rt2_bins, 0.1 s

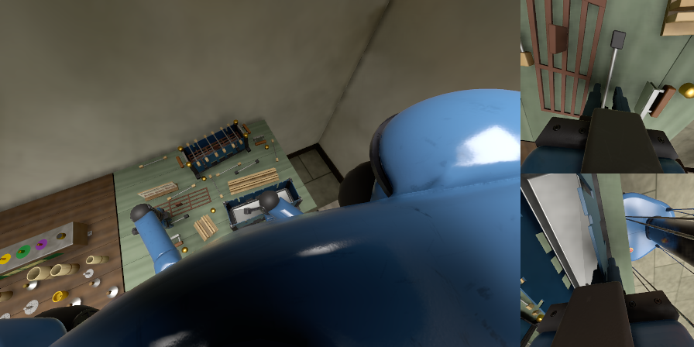R 239 -135 90, 0 0 -100, -100 7 0, 7. L 420 328 27, 0 0 -100, -100 -6 0, 25. Base. Camera 86 -26 930, 39 -18 -90, -42 -91 0

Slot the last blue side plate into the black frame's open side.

0 128 128 125 128 128 128 255 128 128 125 128 128 128 188 128 128 128
